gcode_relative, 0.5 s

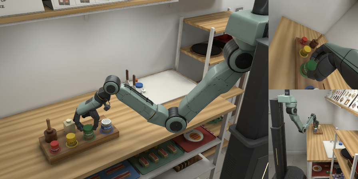R 363 580 105, 1 0 -100, 44 90 0, 41, tips 20 24 149, 32 83 150, 8 84 150, -13 52 67. Base. Camera -670 796 928, 79 -35 -51, -40 -92 2

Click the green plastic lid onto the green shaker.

G91 G1 X0.5 Y0.5 Z-8.3 A0.0 B0.0 C0.0 S25.7
